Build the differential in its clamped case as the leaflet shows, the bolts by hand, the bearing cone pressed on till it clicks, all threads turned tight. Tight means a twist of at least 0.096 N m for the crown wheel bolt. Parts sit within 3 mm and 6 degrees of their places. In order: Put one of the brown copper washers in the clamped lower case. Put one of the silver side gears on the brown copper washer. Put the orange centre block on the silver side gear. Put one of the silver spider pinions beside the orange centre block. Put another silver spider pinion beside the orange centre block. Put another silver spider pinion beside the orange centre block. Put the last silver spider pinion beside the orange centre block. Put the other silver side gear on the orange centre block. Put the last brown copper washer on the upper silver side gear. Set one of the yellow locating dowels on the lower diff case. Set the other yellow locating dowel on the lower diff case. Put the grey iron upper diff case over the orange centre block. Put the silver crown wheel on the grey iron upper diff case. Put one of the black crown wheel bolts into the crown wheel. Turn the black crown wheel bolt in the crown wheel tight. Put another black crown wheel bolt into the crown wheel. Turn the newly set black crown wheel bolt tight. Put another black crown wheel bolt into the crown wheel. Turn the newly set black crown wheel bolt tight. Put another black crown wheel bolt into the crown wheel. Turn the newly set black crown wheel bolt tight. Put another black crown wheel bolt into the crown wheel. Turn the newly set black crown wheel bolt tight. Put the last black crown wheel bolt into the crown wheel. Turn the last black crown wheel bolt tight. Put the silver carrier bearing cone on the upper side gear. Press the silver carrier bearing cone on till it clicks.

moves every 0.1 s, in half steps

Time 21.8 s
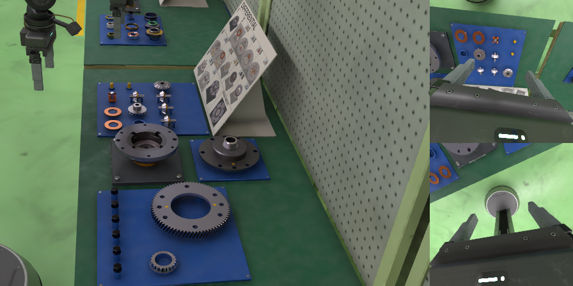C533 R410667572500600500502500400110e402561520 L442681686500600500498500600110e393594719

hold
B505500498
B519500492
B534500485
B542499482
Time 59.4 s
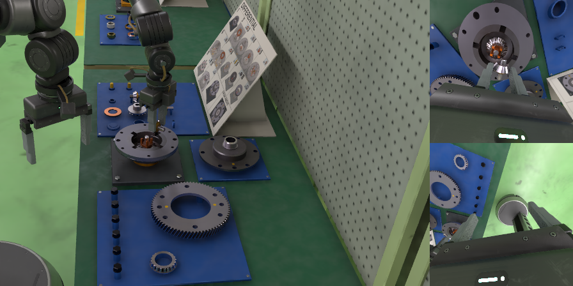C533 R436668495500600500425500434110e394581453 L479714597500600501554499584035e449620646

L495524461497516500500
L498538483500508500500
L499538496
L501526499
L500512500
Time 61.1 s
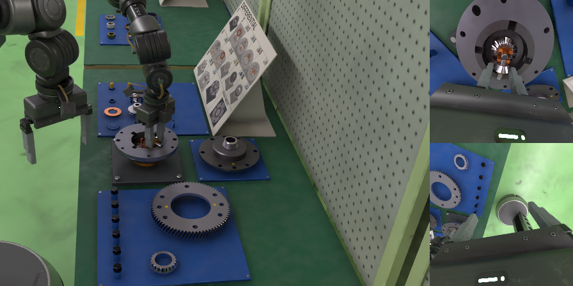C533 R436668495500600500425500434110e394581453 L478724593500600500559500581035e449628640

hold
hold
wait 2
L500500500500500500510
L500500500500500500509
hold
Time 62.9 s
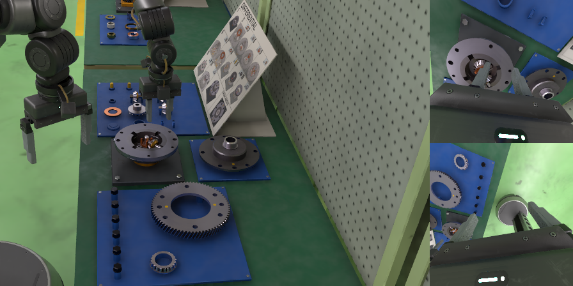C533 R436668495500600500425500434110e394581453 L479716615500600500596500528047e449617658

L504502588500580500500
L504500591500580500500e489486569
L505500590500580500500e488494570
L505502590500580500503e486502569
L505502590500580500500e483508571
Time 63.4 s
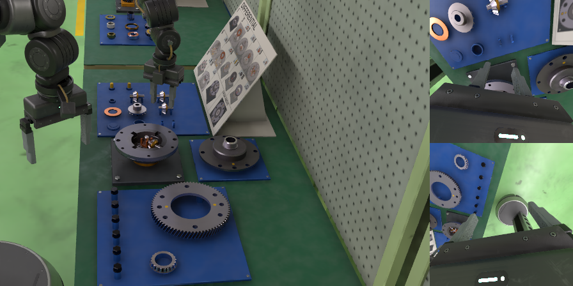C533 R436667495500600500425500434110e394581453 L480716637500600499591500458049e446614676

L502504589501580499500e482506564
L504506588501582499500e481512563
L505512584500582500500e480510558
L504524580500578500500e483526550
L505532571500576500500e485530543
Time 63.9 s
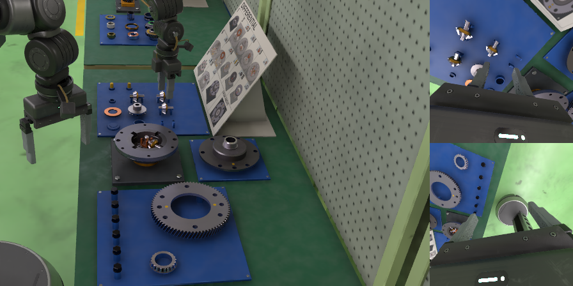C533 R436667495500600500425500434110e394581453 L481720659500600500542500409050e441617691

L503534554500562500500e488532532
L502530536500544500500e493524517
L502516517501524499500e497512511
L500504506
hold
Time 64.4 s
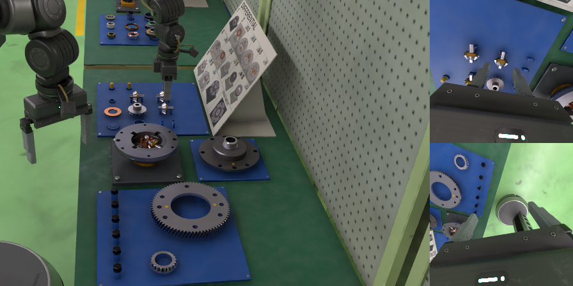C533 R436667495500600500425500434110e394581453 L482725665500600500516500401050e440622696

hold
hold
L499518499
L497536497
L499550499
L500548500
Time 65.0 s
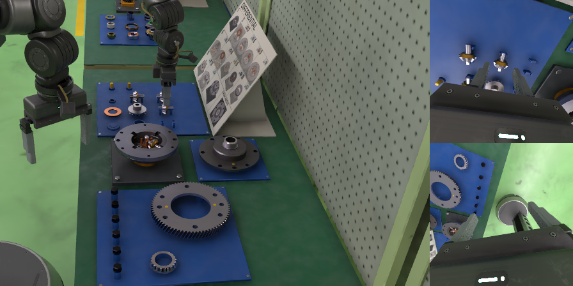C533 R436668495500600500425500434110e394581453 L482731665500600500516500401050e441627695

L500540500
L499526501
L500512500
hold
hold
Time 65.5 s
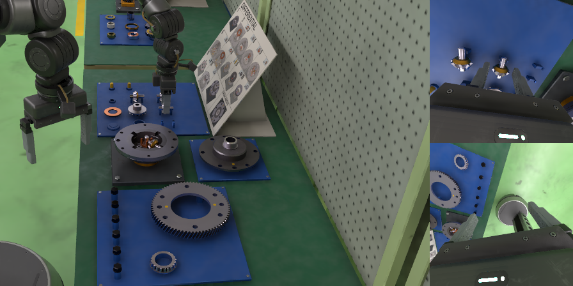C533 R436668495500600500425500434110e394581453 L482737665500600500516500401050e441631694

L500500500500500500481
hold
hold
hold
hold
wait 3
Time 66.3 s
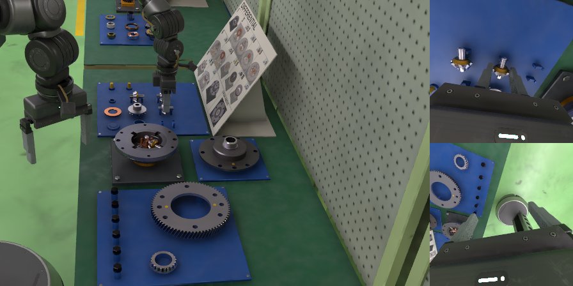C533 R436668495500600500425500434110e394581453 L482737665500600500516500401035e441631694

L497480500
L497456500
L500422500
L500400494500498500500
L498400467500488500500e499436493
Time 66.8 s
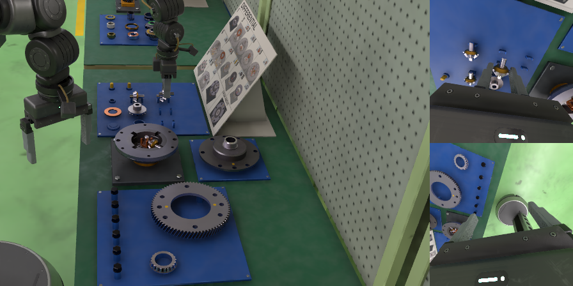C533 R436667495500600500425500434110e394581453 L482721664501600500517500402035e439622697

L495422437500476500500e509450471
L493456402500466503500
L491482379499458501500
L489498370500454500500
L490500372500452500500
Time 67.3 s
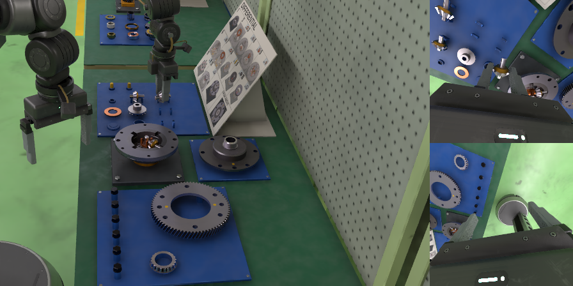C533 R436668495500600500425500434110e393581453 L479713637500600500549500413035e445617683

L488500373500454500500
L490500378500456500500
L490500393500462500500e515510414
L492500410500466500500e508504423
L494504430500472500500e505502437
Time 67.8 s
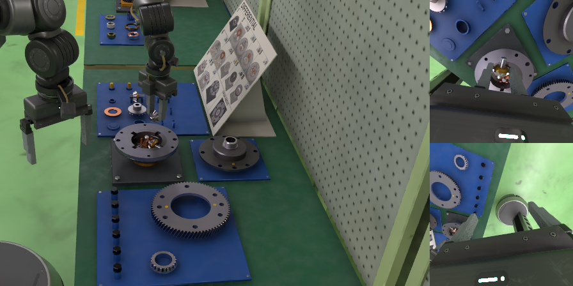C533 R436668495500600500425500434110e394581453 L477713610500600500576500435035e449621660

L496512447499480499500e501500448
L496526469499488499500e501506465
L498538486e500524479
L500536497e502526496
L500526500
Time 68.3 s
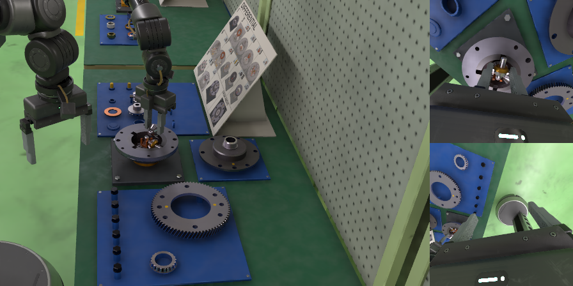C533 R436668495500600500425500434110e394581453 L477721604500600500581500441035e450625652

L500512500
hold
hold
hold
hold
L499500501
